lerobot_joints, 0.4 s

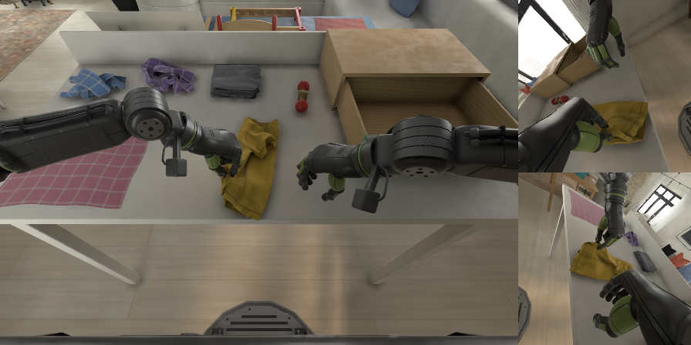R joints 91 61 -99 136 65 -51 33, 364 -120 943, 0 0 -100, 64 77 1, 30, tips 15 24 124, 21 70 126, 4 70 125, -12 69 122, -28 72 109. L joints 77 47 -85 116 80 -53 0, 419 73 924, 0 0 -100, -37 93 0, 0, tips 14 -42 124, 16 -57 126, 6 -45 62, -10 -43 56, -22 -42 51. Torso joints 416. Base. Head 0 54. Camera 96 0 1375, 59 0 -81, 0 -100 0
{"right_j1.pos": 90.6, "right_j2.pos": 60.8, "right_j3.pos": -99.1, "right_j4.pos": 135.6, "right_j5.pos": 64.7, "right_j6.pos": -50.8, "right_j7.pos": 32.8, "right_grip.pos": 32, "right_thumb_x.pos": 15.1, "right_thumb_y.pos": 24.3, "right_thumb_z.pos": 124.4, "right_index_x.pos": 20.9, "right_index_y.pos": 69.5, "right_index_z.pos": 125.5, "right_middle_x.pos": 4.2, "right_middle_y.pos": 69.9, "right_middle_z.pos": 124.9, "right_ring_x.pos": -12.5, "right_ring_y.pos": 69.4, "right_ring_z.pos": 121.7, "right_little_x.pos": -27.6, "right_little_y.pos": 72.2, "right_little_z.pos": 108.8, "left_j1.pos": 77.2, "left_j2.pos": 47.4, "left_j3.pos": -85.0, "left_j4.pos": 115.6, "left_j5.pos": 80.3, "left_j6.pos": -52.9, "left_j7.pos": -0.1, "left_grip.pos": 0, "left_thumb_x.pos": 14.0, "left_thumb_y.pos": -42.1, "left_thumb_z.pos": 124.3, "left_index_x.pos": 16.1, "left_index_y.pos": -56.9, "left_index_z.pos": 126.1, "left_middle_x.pos": 6.2, "left_middle_y.pos": -45.2, "left_middle_z.pos": 62.5, "left_ring_x.pos": -10.4, "left_ring_y.pos": -43.3, "left_ring_z.pos": 56.1, "left_little_x.pos": -21.9, "left_little_y.pos": -41.8, "left_little_z.pos": 51.0, "t1.pos": 415.7, "forward.pos": 0.0, "left.pos": 0.0, "turn_left.pos": 0.0, "pan.pos": 0.0, "tilt.pos": 53.9}

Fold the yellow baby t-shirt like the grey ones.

{"right_j1.pos": 90.6, "right_j2.pos": 60.8, "right_j3.pos": -99.1, "right_j4.pos": 135.6, "right_j5.pos": 64.7, "right_j6.pos": -50.8, "right_j7.pos": 32.8, "right_grip.pos": 32, "right_thumb_x.pos": 15.0, "right_thumb_y.pos": 24.4, "right_thumb_z.pos": 124.4, "right_index_x.pos": 20.8, "right_index_y.pos": 69.6, "right_index_z.pos": 125.5, "right_middle_x.pos": 4.3, "right_middle_y.pos": 70.3, "right_middle_z.pos": 125.0, "right_ring_x.pos": -13.0, "right_ring_y.pos": 69.8, "right_ring_z.pos": 121.2, "right_little_x.pos": -27.5, "right_little_y.pos": 72.2, "right_little_z.pos": 108.8, "left_j1.pos": 78.6, "left_j2.pos": 47.4, "left_j3.pos": -83.9, "left_j4.pos": 116.0, "left_j5.pos": 82.1, "left_j6.pos": -54.5, "left_j7.pos": -0.1, "left_grip.pos": 0, "left_thumb_x.pos": 21.5, "left_thumb_y.pos": -84.9, "left_thumb_z.pos": 97.0, "left_index_x.pos": 25.9, "left_index_y.pos": -13.1, "left_index_z.pos": 96.4, "left_middle_x.pos": 6.2, "left_middle_y.pos": -45.1, "left_middle_z.pos": 62.3, "left_ring_x.pos": -10.2, "left_ring_y.pos": -43.2, "left_ring_z.pos": 55.9, "left_little_x.pos": -21.6, "left_little_y.pos": -41.8, "left_little_z.pos": 50.9, "t1.pos": 415.7, "forward.pos": 0.0, "left.pos": 0.0, "turn_left.pos": 0.0, "pan.pos": 0.0, "tilt.pos": 53.9}
